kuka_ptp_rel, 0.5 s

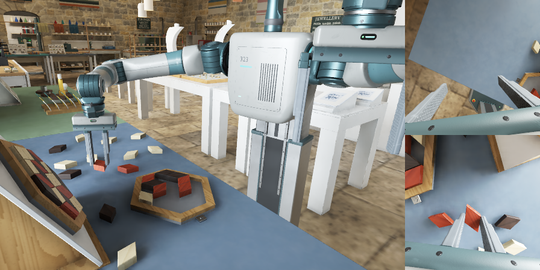R joints 73 58 -79 111 -100 90 1, 552 -344 59, 0 0 -100, 77 -64 0, 38. L joints 107 63 -83 112 -74 108 -105, 506 379 316, 0 0 -100, 40 -92 0, 128. Torso joints 730. Base. Camera 956 475 458, -71 -62 -33, -66 75 2

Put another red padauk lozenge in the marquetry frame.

R: PTP_REL {A1 1.20, A2 -10.72, A3 -0.31, A4 4.86, A5 -0.50, A6 3.47, A7 34.11}
R: GRIP(34.6)
L: PTP_REL {A1 0.10, A2 -0.04, A3 0.04, A4 0.00, A5 0.08, A6 0.09, A7 0.07}
